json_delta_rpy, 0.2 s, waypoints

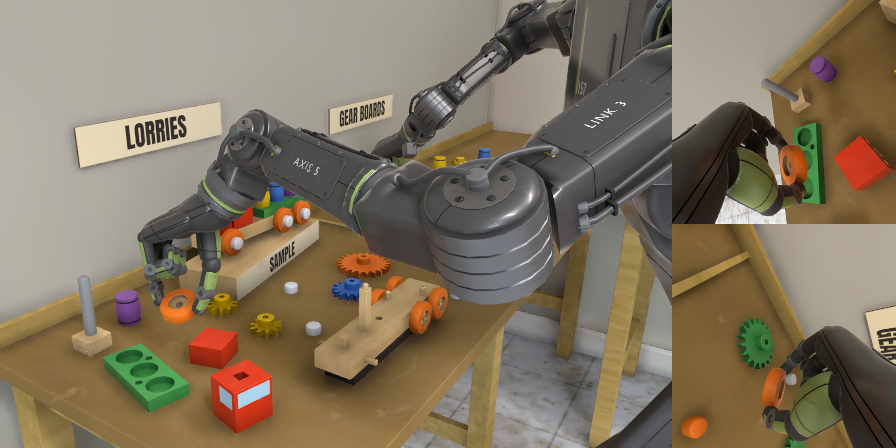R 345 -484 868, -14 -40 -91, 93 -37 2, 26, tips 15 19 124, 15 74 125, 6 45 63, -10 42 56, -22 42 51. L 607 166 903, 9 21 -97, -96 29 -2, 25, tips 15 -19 124, 15 -73 126, 6 -45 63, -10 -42 57, -22 -41 51. Base. Camera 365 832 1244, 7 -94 -34, -100 -8 1

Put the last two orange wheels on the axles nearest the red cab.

{"right": {"position": {"x": 24.1, "y": 112.8, "z": 4.1}, "rotation": {"roll": 11.3, "pitch": -4.8, "yaw": 14.9}, "grip": 0.12, "thumb": {"thumb_x": 0.4, "thumb_y": 11.5, "thumb_z": -1.9}, "index": {"index_x": 1.1, "index_y": -9.9, "index_z": -1.9}, "middle": {"middle_x": 0.0, "middle_y": -0.2, "middle_z": -0.1}, "ring": {"ring_x": 0.1, "ring_y": -0.1, "ring_z": 0.1}, "little": {"little_x": 0.1, "little_y": 0.7, "little_z": 0.1}}, "left": {"position": {"x": -51.5, "y": 33.3, "z": 15.7}, "rotation": {"roll": -11.6, "pitch": 3.1, "yaw": 13.8}, "grip": 0.12, "thumb": {"thumb_x": 0.1, "thumb_y": -11.6, "thumb_z": -1.9}, "index": {"index_x": 1.5, "index_y": 12.7, "index_z": -2.2}, "middle": {"middle_x": 0.0, "middle_y": 0.2, "middle_z": -0.1}, "ring": {"ring_x": -0.3, "ring_y": 0.0, "ring_z": 0.1}, "little": {"little_x": 0.2, "little_y": -0.6, "little_z": -0.7}}, "base": {"forward": -0.3, "left": -0.3, "turn_left": 0.0}}
